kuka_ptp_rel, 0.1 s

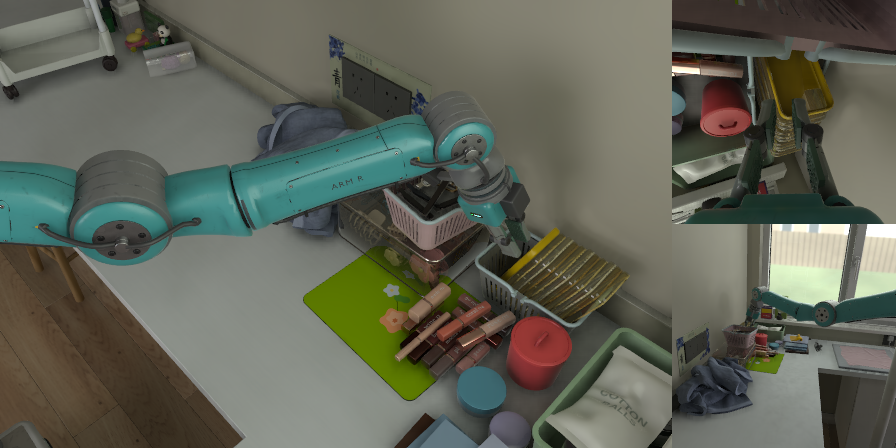R joints 31 64 36 -3 -73 -127, 1083 -483 159, 36 -27 -89, 93 16 33, 16. Camera 506 -756 823, 46 52 -72, 72 -69 -4

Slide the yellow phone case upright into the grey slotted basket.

PTP_REL {A1 0.18, A2 -2.13, A3 6.32, A4 0.55, A5 -2.69, A6 -0.29}
GRIP(56.0)
